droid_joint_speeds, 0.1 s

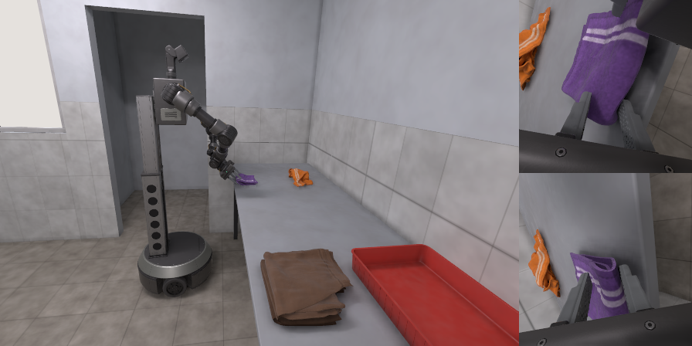R joints 57 10 -131 89 -17 -82 59, 472 -123 41, 76 -11 -64, -64 4 -77, 36. L joints 46 9 -125 80 32 -55 7, 485 -13 41, 73 -30 -61, -65 -5 -76, 36. Torso joints 935. Base. Camera 186 -1798 638, 25 92 -30, 97 -24 4

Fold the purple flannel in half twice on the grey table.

[0.01, 0.10, 0.06, 0.24, -0.03, -0.16, -0.03, 0.67, 0.05, 0.05, -0.12, 0.26, 0.23, -0.18, -0.16, 0.67, 0.000, 0.000, 0.000, 0.00]
